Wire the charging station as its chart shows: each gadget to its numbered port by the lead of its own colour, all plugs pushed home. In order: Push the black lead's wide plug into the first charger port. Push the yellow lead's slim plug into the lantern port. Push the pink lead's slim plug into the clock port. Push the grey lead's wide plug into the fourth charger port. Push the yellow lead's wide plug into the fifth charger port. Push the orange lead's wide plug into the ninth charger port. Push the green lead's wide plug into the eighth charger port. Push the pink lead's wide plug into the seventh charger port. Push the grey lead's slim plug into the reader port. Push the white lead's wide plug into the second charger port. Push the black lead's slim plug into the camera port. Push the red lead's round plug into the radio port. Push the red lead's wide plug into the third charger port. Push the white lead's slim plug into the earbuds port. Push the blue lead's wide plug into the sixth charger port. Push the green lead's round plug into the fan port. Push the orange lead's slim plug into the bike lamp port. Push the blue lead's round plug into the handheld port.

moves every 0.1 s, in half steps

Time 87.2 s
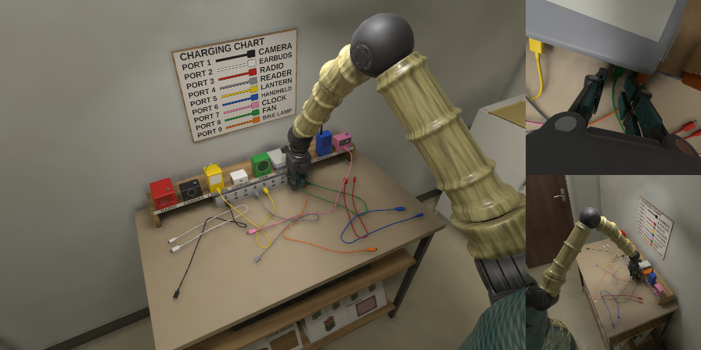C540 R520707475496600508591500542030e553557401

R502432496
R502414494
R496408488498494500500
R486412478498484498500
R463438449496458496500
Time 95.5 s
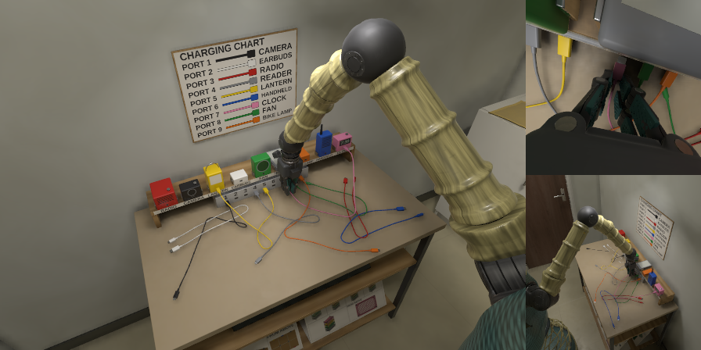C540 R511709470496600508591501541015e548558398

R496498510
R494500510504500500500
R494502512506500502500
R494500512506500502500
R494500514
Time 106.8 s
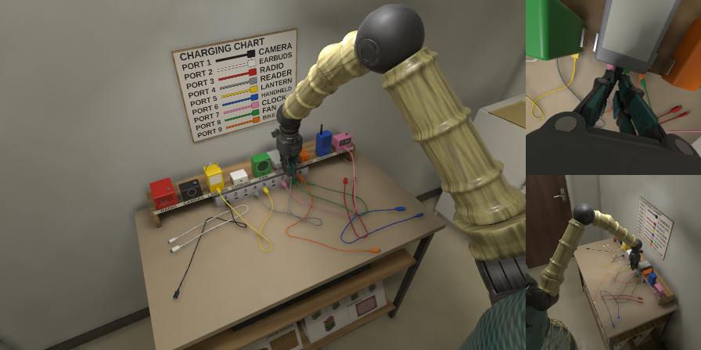C540 R512690474499600502591500542011e553551394

R500500496
hold
hold
R500500496498500500519
R500496496
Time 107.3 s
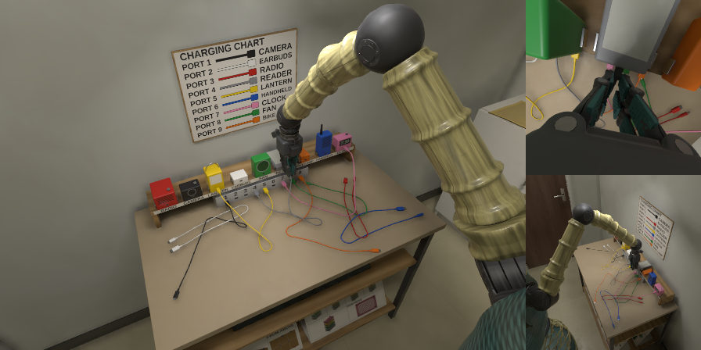C540 R512690474499600502591500541016e552551393

R498480492498498502500
R490464488500492502500
R460462467500476500500
R427472445500460500500
R401484433502450500500
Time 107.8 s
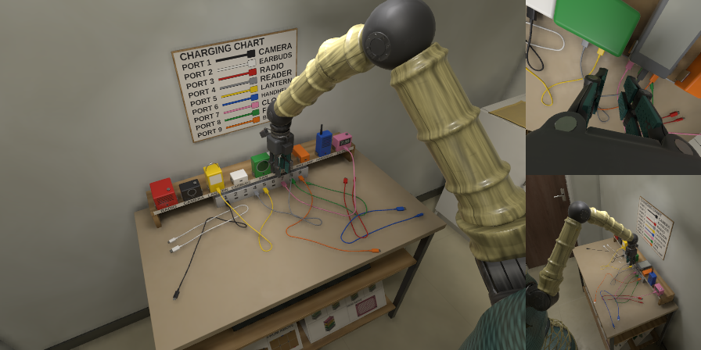C540 R501682465498600502580501560030e554548389

R395492430502446500500
R393498428500444502500
R393500428500442502500
R393500428500442502500
R391498428500444502500
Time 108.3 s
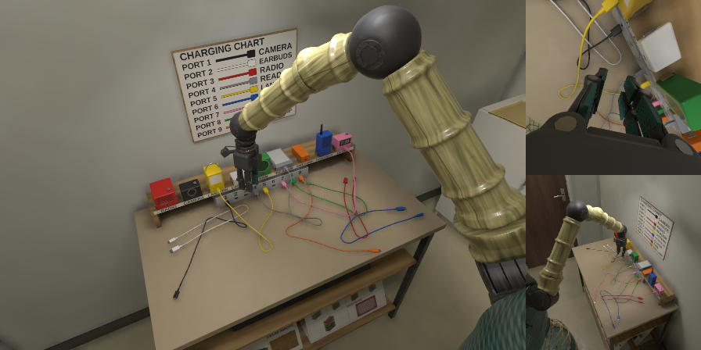C540 R472682446497600502538500592030e547550384

R393498428500444502500
R393500428498444502500
R393500428498444502500
R393500428498444502500e458534495
R391498428500442504500
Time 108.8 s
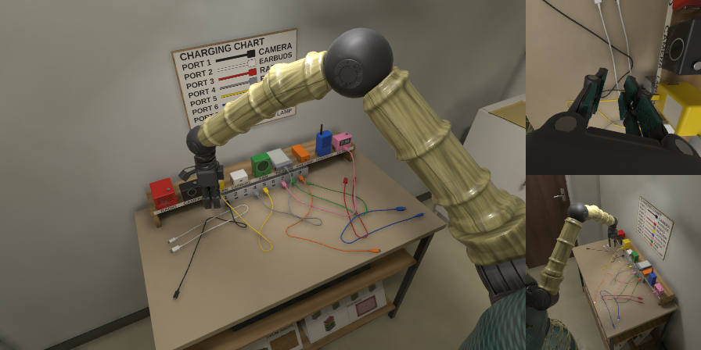C540 R443682426496600499486501599030e537558383

R393500428500444504500
R395502430498444502500
R401510435498448502500
R425532451498462502500
R456552469500478502500
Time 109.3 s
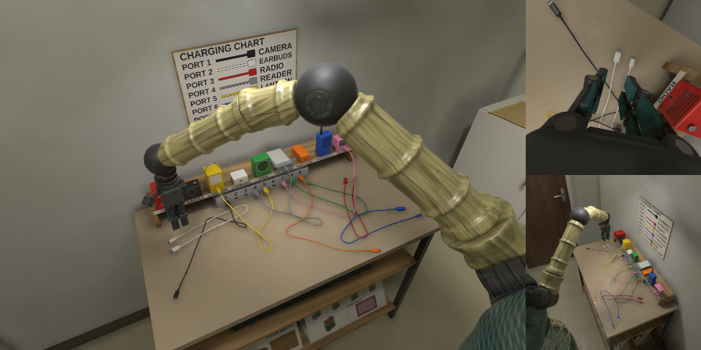C540 R419687410497600497445501584030e524571382

R482558488500490502500
R494556498500496502500
R500552500
R502552498
R502548498
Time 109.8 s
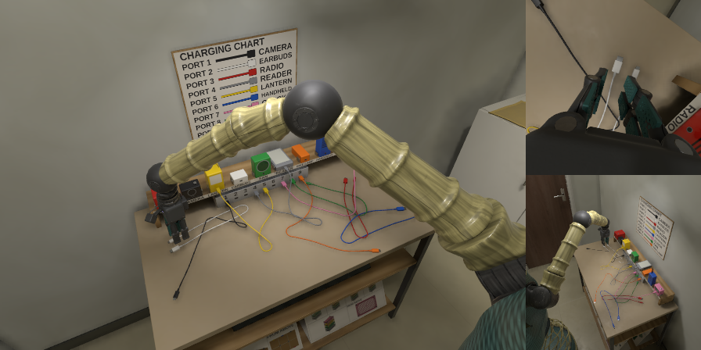C540 R417701409496600496442501582030e518579383

R502542500
R500532500
R500518500
R500508498
hold
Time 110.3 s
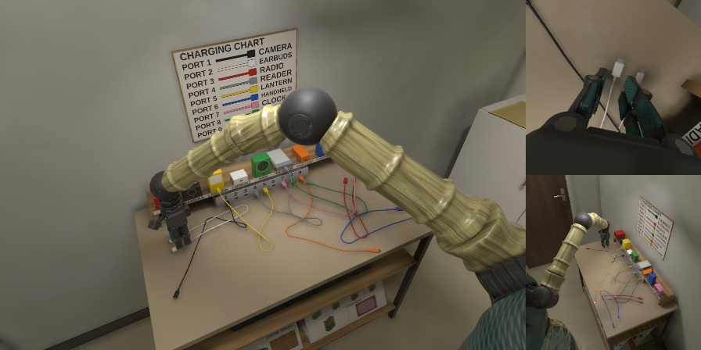C540 R417708409496600496442501582030e516583384

hold
hold
R504508502500502502491
R506518502
R504522502500502502500
R502520500
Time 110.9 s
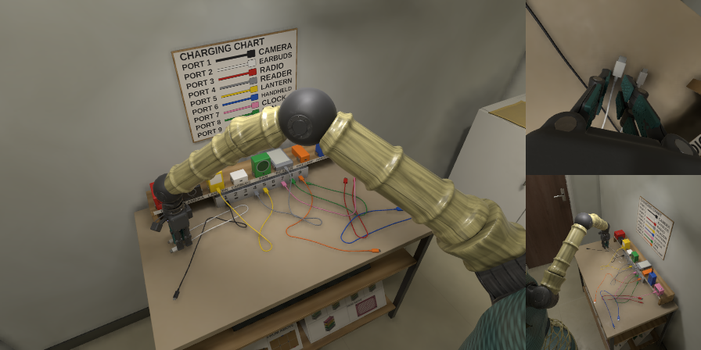C540 R418711409495600496443500582021e516584385

R502514500
R500510500
hold
hold
R500502500500500500479
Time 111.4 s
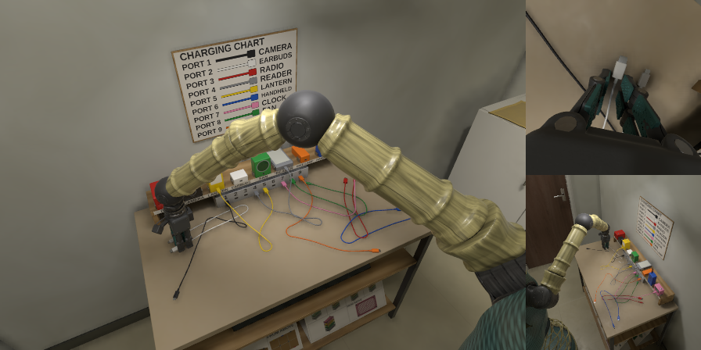C540 R418713409495600497444500583021e515585385

hold
hold
R500498498
R500480498
R500456498
